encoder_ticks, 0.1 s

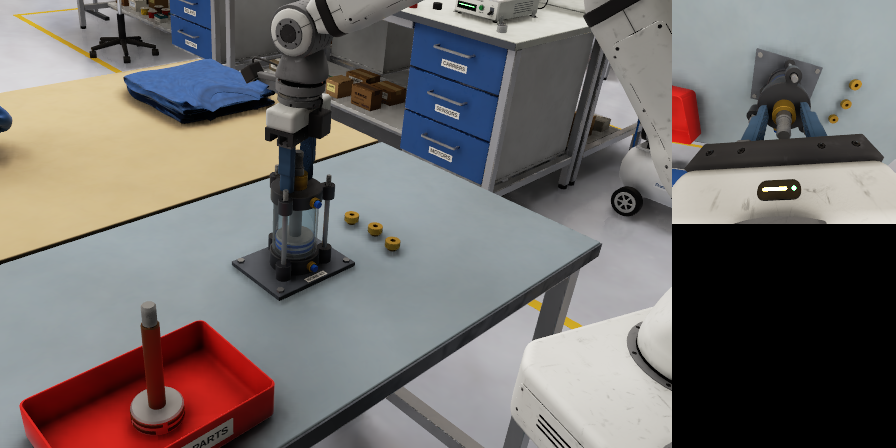R joints -38 33 88 0 59 0, 520 363 161, 0 0 -100, 62 -79 0, 46. Torso joints 480. Camera -327 716 611, 77 -39 -50, -41 -91 7
1613,2426,3050,2049,2717,2048,46,480

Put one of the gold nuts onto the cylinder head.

1613,2421,3046,2049,2727,2048,46,480
